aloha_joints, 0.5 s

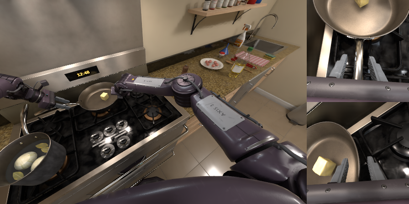R joints 85 -7 -109 48 -36 -16 -31, 710 136 1016, 64 28 -72, 4 -94 -33, 40. L joints 99 46 -132 42 -46 59 -142, 632 439 1045, 21 -51 -84, -92 -39 0, 46. Torso joints 836. Base. Head -10 49. Camera 135 -10 1544, 65 -12 -75, -17 -98 0
[1.732, 0.809, -2.303, 0.730, -0.808, 1.034, -2.475, 0.41, 1.490, -0.122, -1.898, 0.838, -0.628, -0.277, -0.539, 0.37, 0.836, 0.000, 0.000, 0.000, -0.175, 0.851]

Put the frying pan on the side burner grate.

[1.737, 0.811, -2.305, 0.741, -0.812, 1.034, -2.479, 0.41, 1.490, -0.121, -1.898, 0.841, -0.629, -0.279, -0.538, 0.37, 0.836, 0.000, 0.000, 0.000, -0.178, 0.850]
